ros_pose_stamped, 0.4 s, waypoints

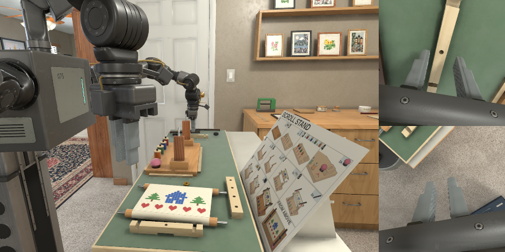R 401 -399 264, -1 0 -100, 79 -61 0, 18. L 581 474 75, 0 0 -100, -16 -99 0, 35. Base. Camera 490 -741 399, 5 97 -24, 100 -6 -1
right_pose: {position: {x: 0.4005, y: -0.3991, z: 0.2639}, orientation: {x: -0.898, y: -0.440, z: 0.005, w: 0.000}}
right_gripper: {position: 0.0178}
left_pose: {position: {x: 0.5811, y: 0.4739, z: 0.0750}, orientation: {x: 0.997, y: -0.078, z: 0.002, w: 0.000}}
left_gripper: {position: 0.0350}
base: {forward: 0.0000, left: 0.0000, turn_left: 0.000}

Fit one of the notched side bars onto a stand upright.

right_pose: {position: {x: 0.4004, y: -0.3992, z: 0.2639}, orientation: {x: -0.898, y: -0.440, z: 0.005, w: 0.000}}
left_pose: {position: {x: 0.5810, y: 0.4744, z: 0.0346}, orientation: {x: 0.997, y: -0.078, z: 0.002, w: 0.001}}
